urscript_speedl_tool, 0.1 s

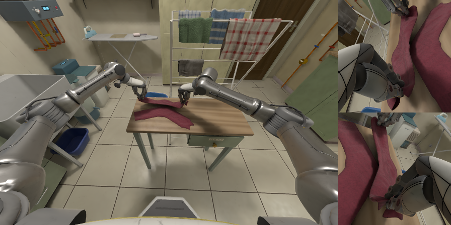R 92 483 553, -1 100 2, -78 -2 63, 0, tips 17 42 135, 26 55 136, 9 55 136, -11 51 132. L -186 482 597, 2 100 2, -95 2 -32, 0, tips 17 -42 136, 26 -55 136, 8 -56 136, -11 -52 132. Base. Camera 1385, 0 73 69, 100 0 0

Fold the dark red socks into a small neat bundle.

speedl(in_tool([0.001, -0.002, -0.006, 0.00, 0.00, 0.00]), a=5) # right
rq_move(255) # right
set_thumb([0.000, 0.000, 0.010]) # right
set_index([0.000, 0.000, 0.000]) # right
set_middle([0.000, 0.000, 0.000]) # right
set_ring([0.000, 0.000, 0.000]) # right
speedl(in_tool([0.001, -0.001, -0.005, 0.00, 0.00, 0.00]), a=5) # left
rq_move(255) # left
set_thumb([0.000, 0.000, 0.000]) # left
set_index([0.000, 0.000, 0.000]) # left
set_middle([0.000, 0.000, 0.000]) # left
set_ring([0.000, 0.000, 0.000]) # left
set_base([0.000, 0.000, 0.00])
